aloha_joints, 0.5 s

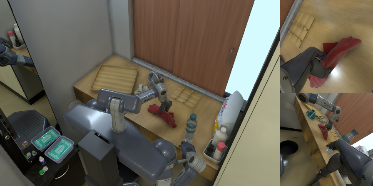R joints -50 -25 92 136 77 -100 -42, 293 -231 932, 15 15 -98, 71 67 21, 96, tips 15 -12 123, 21 105 125, 4 106 125, -13 107 122, -28 104 102. L joints 9 55 -46 59 36 -92 8, 561 86 827, -42 17 -89, -82 34 46, 16, tips 15 -28 124, 20 -57 124, 4 -62 125, -12 -58 121, -27 -58 109. Torso joints 551. Base. Camera -453 -498 2235, 55 43 -72, 60 -80 -1
[0.150, 0.965, -0.799, 1.030, 0.621, -1.601, 0.135, 0.17, 0.015, -0.028, 0.124, 0.020, -0.057, 0.124, 0.004, -0.062, 0.125, -0.012, -0.058, 0.121, -0.027, -0.058, 0.109, -0.873, -0.428, 1.612, 2.377, 1.339, -1.744, -0.726, 1.00, 0.015, -0.012, 0.123, 0.021, 0.105, 0.125, 0.004, 0.106, 0.125, -0.013, 0.107, 0.122, -0.028, 0.104, 0.102, 0.551, 0.000, 0.000, 0.000]

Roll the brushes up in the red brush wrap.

[0.151, 0.960, -0.802, 1.029, 0.619, -1.598, 0.135, 0.18, 0.015, -0.029, 0.124, 0.021, -0.061, 0.125, 0.004, -0.062, 0.125, -0.012, -0.059, 0.122, -0.027, -0.058, 0.109, -0.877, -0.428, 1.615, 2.376, 1.339, -1.743, -0.725, 1.00, 0.015, -0.012, 0.123, 0.021, 0.106, 0.124, 0.004, 0.106, 0.125, -0.013, 0.106, 0.122, -0.028, 0.105, 0.102, 0.551, 0.000, 0.000, 0.000]
